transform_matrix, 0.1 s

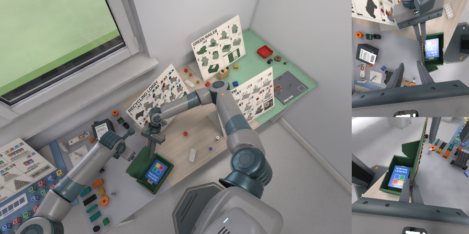R 512 -127 141, -12 64 -76, 99 7 -9, 6. L 572 -59 268, 9 0 -100, -100 1 -9, 45. Base. Camera 181 -47 1197, 29 -31 -91, -84 -54 -8
right matrix: 0.004 0.993 -0.119 0.512 0.762 0.074 0.643 -0.127 0.647 -0.094 -0.756 0.141; gripper: 0.006
left matrix: -0.012 -0.996 0.090 0.572 -1.000 0.012 -0.001 -0.059 0.000 -0.090 -0.996 0.268; gripper: 0.045
base: 0.000 0.000 0.000

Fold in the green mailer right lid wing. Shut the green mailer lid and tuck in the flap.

right matrix: 0.004 0.993 -0.117 0.512 0.762 0.072 0.643 -0.128 0.647 -0.092 -0.757 0.141; gripper: 0.000
left matrix: -0.012 -0.996 0.090 0.560 -1.000 0.012 -0.002 -0.060 0.001 -0.090 -0.996 0.269
